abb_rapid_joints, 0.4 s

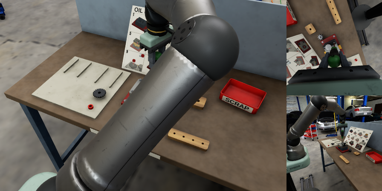R joints 44 45 74 94 -45 75 -32, 562 27 251, 0 0 -100, -93 36 0, 33. Torso joints 588. Camera -47 -217 741, 64 31 -70, 43 -90 -1
MoveAbsJ [44.4,45.2,74.0,94.5,-44.8,75.4,-31.6], vmax, fine, tool0;
g_MoveTo 32.6;
Set_torso [587.8];

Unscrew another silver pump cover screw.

MoveAbsJ [39.9,37.6,63.0,94.6,-35.3,70.0,14.5], vmax, fine, tool0;
g_MoveTo 0.0;
